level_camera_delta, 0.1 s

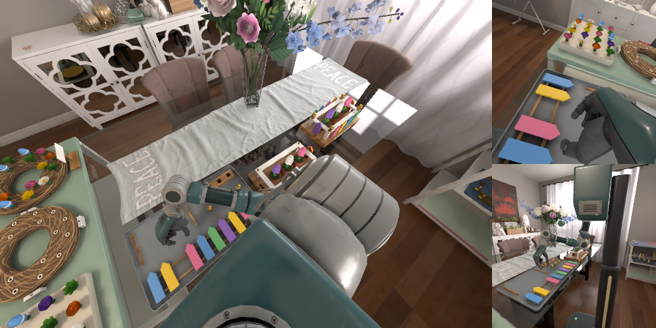R -241 651 61, 25 93 -26, -85 8 -52, 23, tips 15 20 124, 15 73 126, 6 44 74, -10 41 66, -21 39 59. Base. Head -46 60. Camera 755, 0 87 50, 100 0 0

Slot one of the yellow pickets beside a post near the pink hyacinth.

R459518471494489501499t500500500i500500500m500500499r500500500l501500500 B500500500
